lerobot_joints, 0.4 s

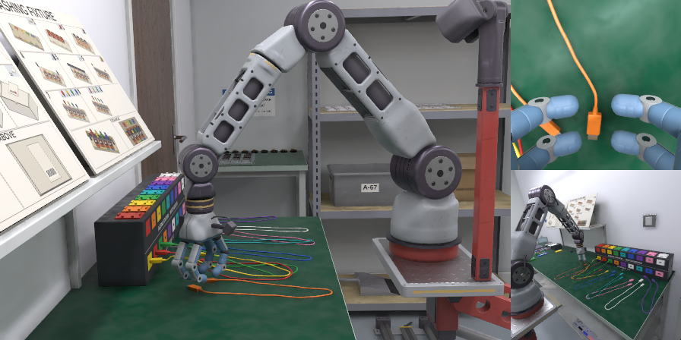R joints -17 35 108 0 37 -41, 797 158 32, 0 1 -100, 53 85 0, 27, tips 18 -22 131, 18 21 130, -18 21 130, -18 -21 130. Torso joints 403. Base. Camera 656 1373 476, 2 -99 -17, -100 -1 -2
{"j1.pos": -17.0, "j2.pos": 35.0, "j3.pos": 107.6, "j4.pos": 0.4, "j5.pos": 37.3, "j6.pos": -41.1, "grip.pos": 21, "thumb_x.pos": 18.4, "thumb_y.pos": -21.6, "thumb_z.pos": 130.7, "index_x.pos": 18.4, "index_y.pos": 21.0, "index_z.pos": 130.2, "middle_x.pos": -18.4, "middle_y.pos": 21.2, "middle_z.pos": 130.3, "ring_x.pos": -18.4, "ring_y.pos": -21.2, "ring_z.pos": 130.3, "t1.pos": 403.4, "forward.pos": 0.0, "left.pos": 0.0, "turn_left.pos": 0.0}

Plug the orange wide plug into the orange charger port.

{"j1.pos": -16.8, "j2.pos": 38.0, "j3.pos": 107.7, "j4.pos": 1.3, "j5.pos": 34.5, "j6.pos": -37.0, "grip.pos": 22, "thumb_x.pos": 18.4, "thumb_y.pos": -21.5, "thumb_z.pos": 130.9, "index_x.pos": 18.4, "index_y.pos": 21.5, "index_z.pos": 130.4, "middle_x.pos": -18.4, "middle_y.pos": 21.4, "middle_z.pos": 130.3, "ring_x.pos": -18.4, "ring_y.pos": -21.4, "ring_z.pos": 130.3, "t1.pos": 403.3, "forward.pos": 0.0, "left.pos": 0.2, "turn_left.pos": 0.0}
